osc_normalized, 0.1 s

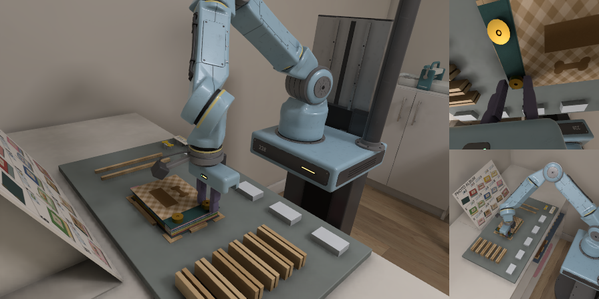R 570 138 56, 0 0 -100, 4 -100 0, 28. Base. Camera 902 558 410, -61 -67 -41, -76 65 6

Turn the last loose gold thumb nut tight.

[0.005, 0.001, 0.001, -0.004, 0.005, 0.070, 0.23, 0.000, 0.000, 0.000]
